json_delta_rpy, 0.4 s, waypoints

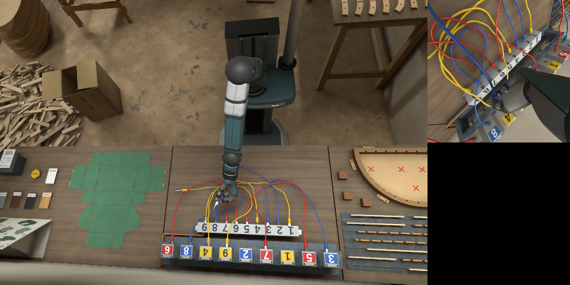R 602 -166 178, 50 -72 -47, 49 69 -54, 0, tips 12 37 124, 16 59 127, 7 45 63. Base. Camera 811 -19 1388, -37 -14 -92, -2 99 -14

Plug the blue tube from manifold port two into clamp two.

{"arm": {"position": {"x": 42.9, "y": 64.7, "z": 3.1}, "rotation": {"roll": -5.7, "pitch": 6.0, "yaw": 14.8}, "grip": 0.00, "thumb": {"thumb_x": 5.6, "thumb_y": 22.8, "thumb_z": -8.7}, "index": {"index_x": 3.6, "index_y": -23.0, "index_z": -10.0}, "middle": {"middle_x": 0.0, "middle_y": 0.1, "middle_z": 0.0}}}
